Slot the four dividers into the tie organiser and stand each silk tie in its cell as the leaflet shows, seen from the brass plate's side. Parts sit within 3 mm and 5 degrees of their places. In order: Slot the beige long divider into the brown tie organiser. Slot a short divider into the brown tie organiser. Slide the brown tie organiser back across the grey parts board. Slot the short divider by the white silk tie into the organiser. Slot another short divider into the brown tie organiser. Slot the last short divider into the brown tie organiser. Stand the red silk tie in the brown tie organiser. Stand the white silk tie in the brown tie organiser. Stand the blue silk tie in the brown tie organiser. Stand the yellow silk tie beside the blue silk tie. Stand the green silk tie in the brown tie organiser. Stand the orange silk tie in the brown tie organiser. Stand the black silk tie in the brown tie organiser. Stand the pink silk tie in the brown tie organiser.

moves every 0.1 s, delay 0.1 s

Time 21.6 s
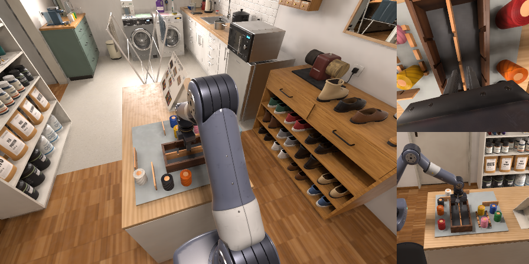C544 R486658391500600501546501411022e509548330

R474492481500471500500
R474494481500471500500
R474496481500471500500
R474498480500470500500
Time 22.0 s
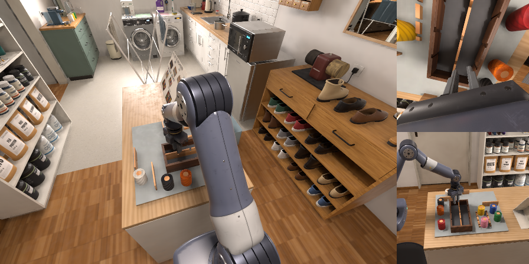C544 R475655383500600501580500440022e504544324

R474500480499471500500
R473500481499471500500
R473502481500471501500
R474504481500472501500
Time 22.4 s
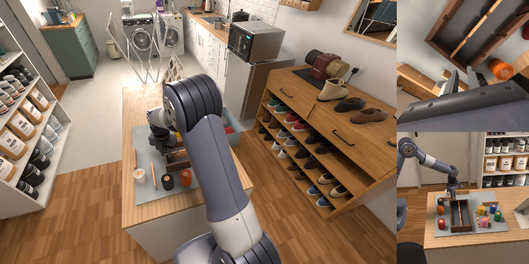C544 R462655374501600500598500481022e499544320

R475505481500474500500
R477506483500476500500
R481507486500481501500
R485508488500486501500
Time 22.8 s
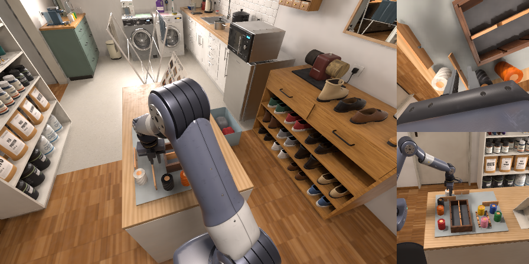C544 R451658367500600501598500520022e493545317

R491508492500492500500
R495507495
R499504498
hold
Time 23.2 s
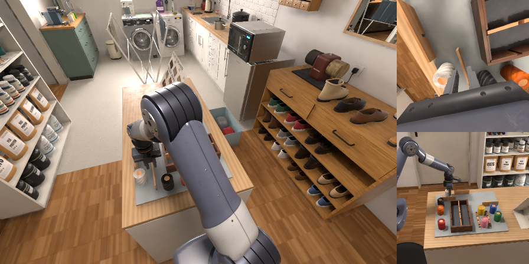C544 R447661364500600501595499530022e489546317

hold
hold
hold
hold
hold
R501499500
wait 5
R502506500500499500500
R502514501
